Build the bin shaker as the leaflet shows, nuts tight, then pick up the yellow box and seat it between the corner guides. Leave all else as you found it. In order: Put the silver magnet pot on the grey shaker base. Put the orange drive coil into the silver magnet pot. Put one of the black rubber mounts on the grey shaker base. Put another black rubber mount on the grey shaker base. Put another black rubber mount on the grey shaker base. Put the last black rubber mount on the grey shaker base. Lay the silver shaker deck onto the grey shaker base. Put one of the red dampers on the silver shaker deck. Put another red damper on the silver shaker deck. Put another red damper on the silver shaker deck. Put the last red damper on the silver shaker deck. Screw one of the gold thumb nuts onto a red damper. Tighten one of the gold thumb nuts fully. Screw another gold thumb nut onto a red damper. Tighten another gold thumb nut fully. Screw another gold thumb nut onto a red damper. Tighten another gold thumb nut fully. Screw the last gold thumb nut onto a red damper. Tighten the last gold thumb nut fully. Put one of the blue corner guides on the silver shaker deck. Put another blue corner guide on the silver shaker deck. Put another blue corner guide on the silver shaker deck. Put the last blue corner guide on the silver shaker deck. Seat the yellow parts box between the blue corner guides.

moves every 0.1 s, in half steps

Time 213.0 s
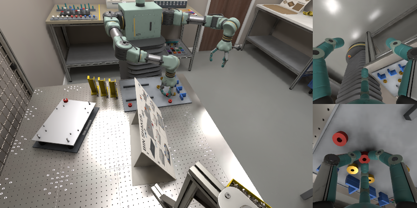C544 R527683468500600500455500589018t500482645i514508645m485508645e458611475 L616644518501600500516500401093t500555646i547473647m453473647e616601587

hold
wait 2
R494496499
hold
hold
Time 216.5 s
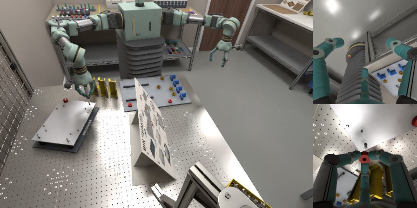C544 R412657428501600501455500589018t500482645i514508645m485508645e372593487 L616644518501600500516500401093t500555646i547473647m453473647e616601587

hold
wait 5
R500498502
hold
hold
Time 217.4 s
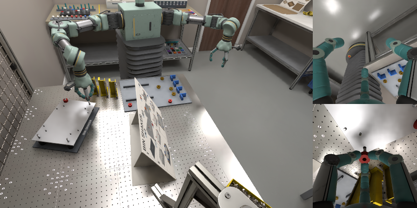C544 R411660428500600500455500589018t500482645i514508645m485508645e371594487 L616644518501600500516500401093t500555646i547473647m453473647e616601587

R501510504
R501522504498500498500
R499530504
R499528504
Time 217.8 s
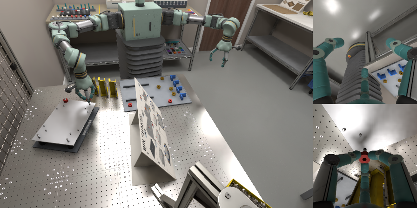C544 R412664428501600499455501589018t500482645i514508645m485508645e371596487 L616644518501600500516500401093t500555646i547473647m453473647e616601587

R498528502
R500532502
R500532502
R500526502
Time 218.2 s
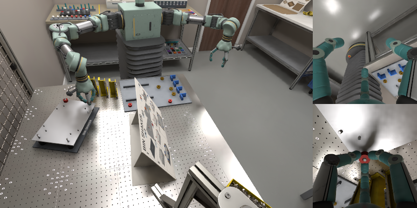C544 R412669428501600499455501589018t500482645i514508645m485509645e371598486 L616644518501600500516500401093t500555646i547473647m453473647e616601587

hold
hold
hold
hold
Rt500505498i494497498m507496497
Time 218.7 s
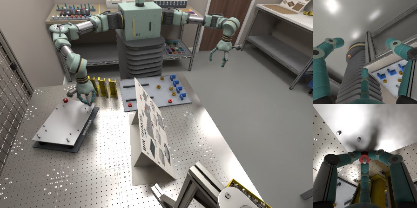C544 R412670428501600499455501589018t500482645i514508645m485509645e371599486 L616644518501600500516500401093t500555646i547473647m453473647e616601587

Rt500501500i499500500m501500500
Rt500498500i501501500m499501500
Rt500497500i502501500m498501500
hold
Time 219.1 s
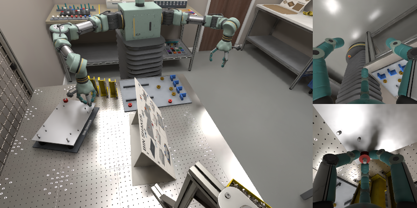C544 R412670428501600499455501589022t500480646i516509646m484510645e371599486 L616644518501600500516500401093t500555646i547473647m453473647e616601587

Rt500499500
hold
R498498502t500499500i502501500m498501500
R498486502t500498501i503502501m497501501
R498462502t500498501i503502501m497501501
R500428508t500498501m498501501
